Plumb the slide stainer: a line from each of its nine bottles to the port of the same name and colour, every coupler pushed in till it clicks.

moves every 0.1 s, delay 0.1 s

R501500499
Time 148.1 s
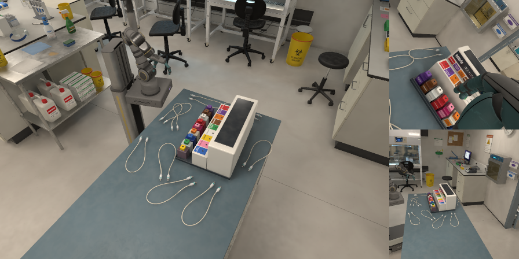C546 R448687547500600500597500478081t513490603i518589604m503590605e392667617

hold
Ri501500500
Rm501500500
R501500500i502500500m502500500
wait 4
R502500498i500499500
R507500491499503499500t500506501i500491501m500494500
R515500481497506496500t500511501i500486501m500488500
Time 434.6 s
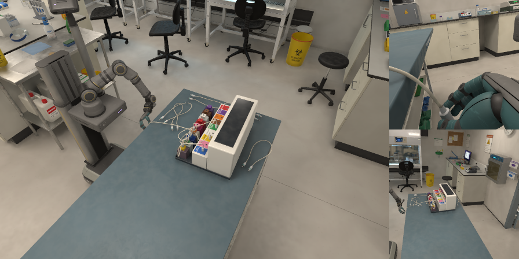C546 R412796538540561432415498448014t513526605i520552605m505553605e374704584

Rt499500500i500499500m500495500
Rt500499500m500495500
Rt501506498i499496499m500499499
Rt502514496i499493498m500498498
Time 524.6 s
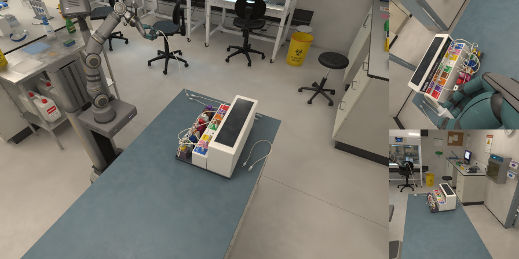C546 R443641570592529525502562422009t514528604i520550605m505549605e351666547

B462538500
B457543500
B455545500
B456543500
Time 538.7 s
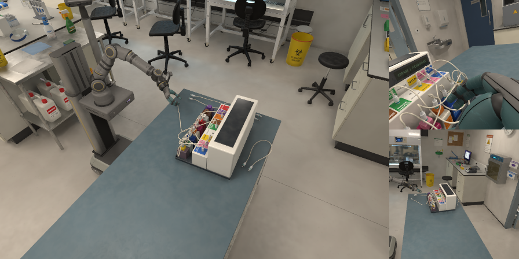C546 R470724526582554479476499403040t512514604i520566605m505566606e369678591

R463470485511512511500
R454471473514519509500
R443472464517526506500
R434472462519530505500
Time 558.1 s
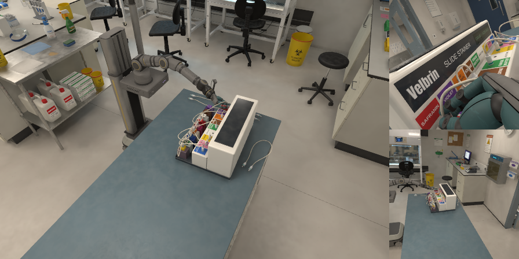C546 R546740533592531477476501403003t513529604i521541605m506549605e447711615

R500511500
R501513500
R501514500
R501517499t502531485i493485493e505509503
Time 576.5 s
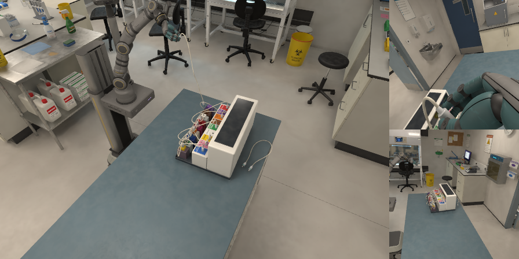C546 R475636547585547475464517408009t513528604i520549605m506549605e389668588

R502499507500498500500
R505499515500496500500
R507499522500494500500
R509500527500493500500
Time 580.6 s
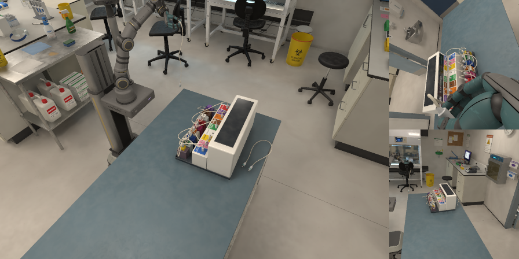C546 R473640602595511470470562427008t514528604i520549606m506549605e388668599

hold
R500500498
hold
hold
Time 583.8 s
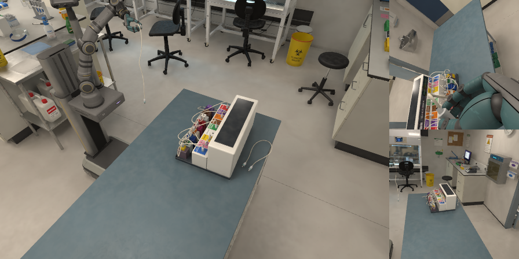C546 R415640592595511469469562428009t513528604i520549605m506549605e330668589

hold
hold
hold
hold
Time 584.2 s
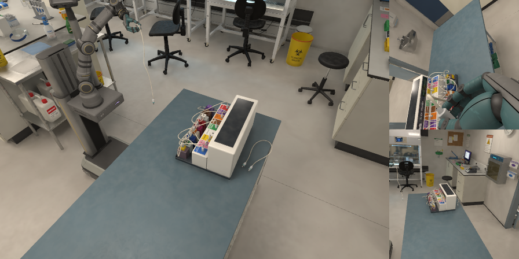C546 R415640592594511469469562428009t513528604i520549605m506549605e329668589

hold
hold
hold
hold
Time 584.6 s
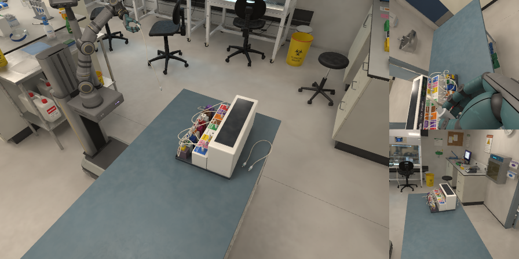C546 R415640592594511469469562428009t513528604i520549605m506549605e329668589

hold
hold
Rt502516494i498492497m499492496
hold
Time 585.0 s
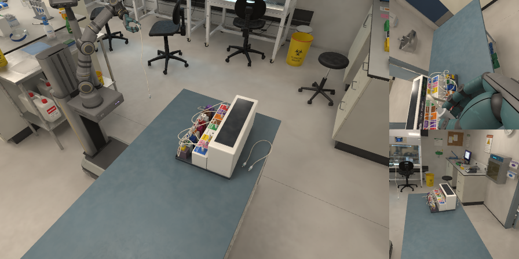C546 R414640592594511469469562428009t513528604i520549605m506549605e329668589

hold
hold
hold
hold
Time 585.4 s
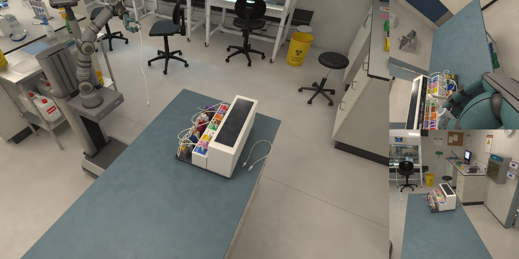C546 R414640592594511469469562428008t513528604i520549606m505549605e329668589

hold
hold
hold
hold
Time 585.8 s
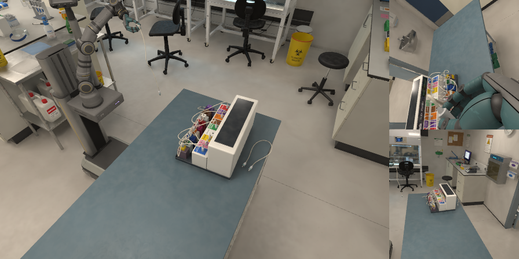C546 R414640592594511469469562428008t513528604i520549606m505549605e329668589

hold
hold
R501506498
R502514498
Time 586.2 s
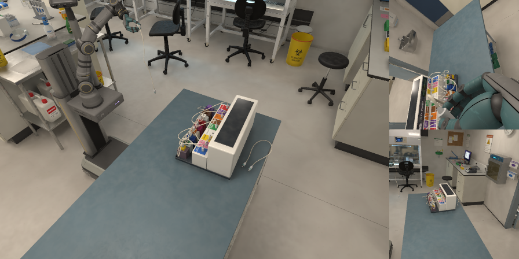C546 R414640592594511469469562428008t513528604i520549606m505549605e329668589

R505531499
R507546499
R509562498
R510571495501502502500
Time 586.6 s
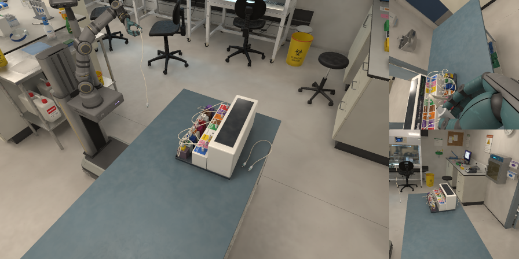C546 R416648592595510469469562427008t513528604i520549606m505549605e325667587

R507573487503506506500
R502571478506510510500
R497567466509516515500
R492563457511520519500
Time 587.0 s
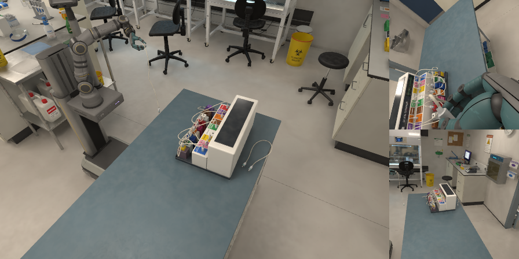C546 R418670589592515465464562430008t513528604i520549606m505549605e321666584

R490558453511523521500
R490553454511522521500
R491543462509518517500
R493532472507514513500
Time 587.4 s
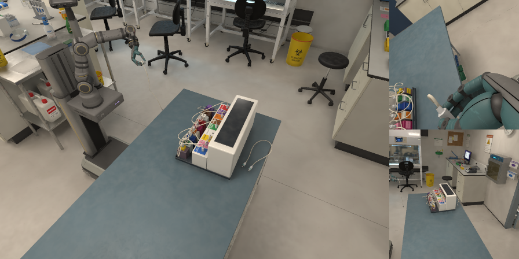C546 R415691575577538448437558449008t513528604i520549606m505549605e325667583

R496518483
R498508491
hold
Rt500515495
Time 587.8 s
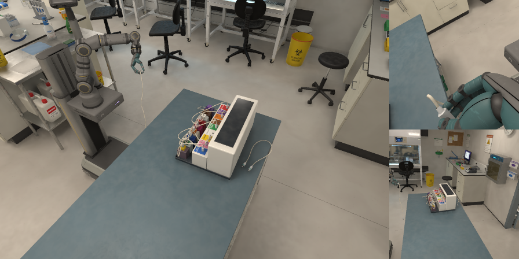C546 R413699568565549442425553460008t513528604i520549606m505549605e328667583

hold
hold
B501500500
B510502501
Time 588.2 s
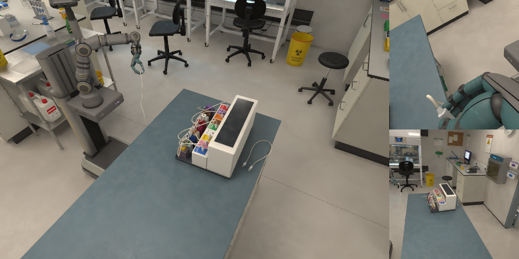C546 R413700568565549442425553460009t512528604i520549605m505549605e328667583

B524506501
B540510502
B550513502
B550513503
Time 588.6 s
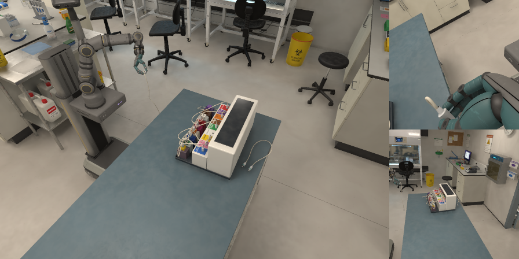C546 R421699566566549443425553460009t512528604i520549605m505549605e337668581

B541510502
B525506501
hold
hold
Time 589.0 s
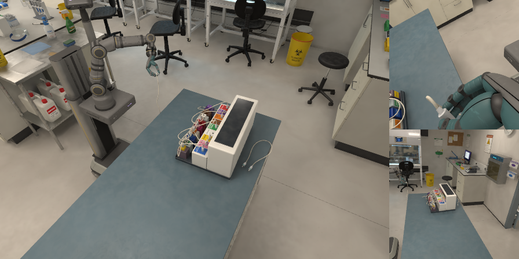C546 R438700562566549443425553460009t512528604i520549605m505549605e353667576

hold
hold
hold
R500500499
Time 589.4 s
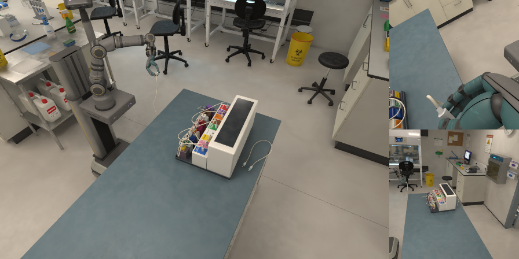C546 R438699562566549443425553460009t512528604i520549605m505549605e353667576

hold
hold
hold
hold
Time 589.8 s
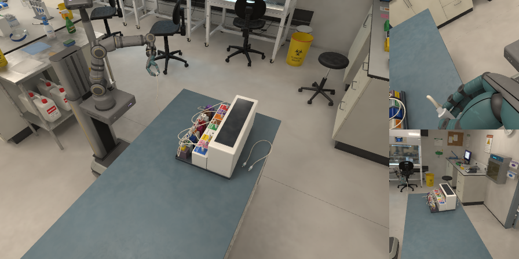C546 R438699562566549443425553460009t512528604i520549605m505549605e353667576

hold
hold
hold
hold
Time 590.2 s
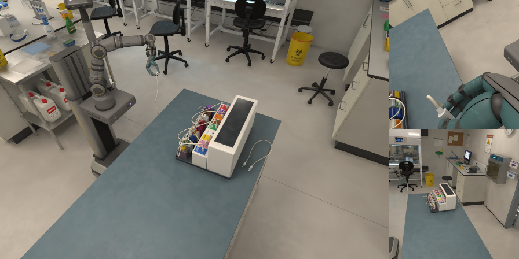C546 R438699562566549443425553460009t512528604i520549605m505549605e353667576

Rt502516494
R501501498
R506505494499499499500
R514512489497498499500
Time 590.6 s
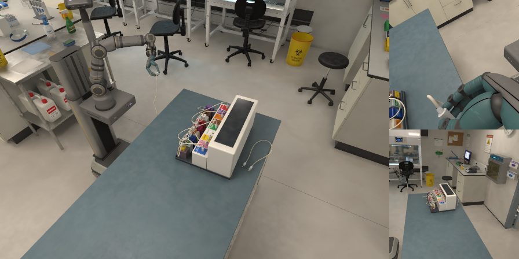C546 R438700562566549443425553460008t513528604i520549605m505549605e353667576

R526523480495497498500
R537533472493496497500
R545542465492495496500
R550546462491494495500
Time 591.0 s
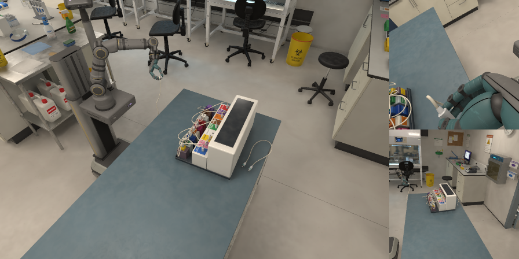C546 R443704558568546443427553457008t513528604i520549605m505549605e357669576

R552547461490493495500
R553548461490493494500
R553547461490493494500
R553546461489492495500
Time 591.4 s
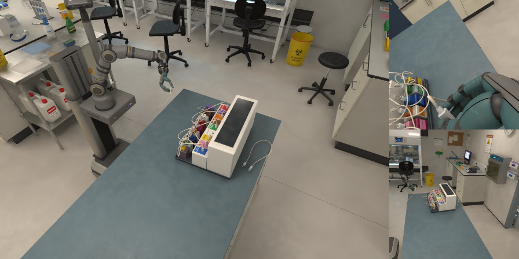C546 R461720545574536443433551446008t513528604i520549605m505549605e369674575

R552540465485489496500
R552532469481486497500
R551521474476482497500
R550513478472479498500
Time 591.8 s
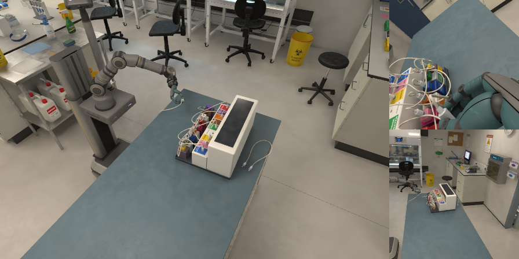C546 R476732535580526445440547435008t513528604i520549605m505549605e383685574

R550507480469477499500
R549505482469477499500
R546507484471479500500
R541510487475482500500
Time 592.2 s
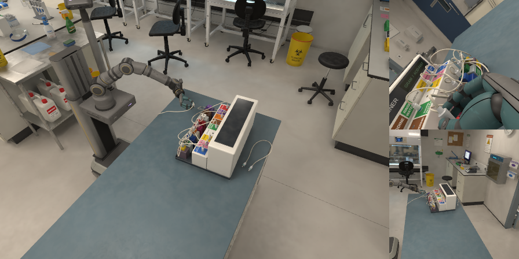C546 R494736528592508461460521411008t513528604i520549605m505549605e391696574

R532514490482487500500
R523516493489492499500
R514515496
R508511497
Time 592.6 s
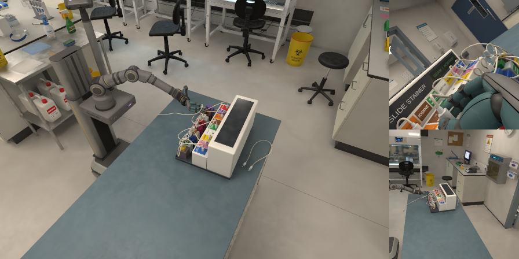C546 R506740524597501475475499403008t513528604i520549605m505549605e397709572

R504506499
R501502499500499500500
hold
hold
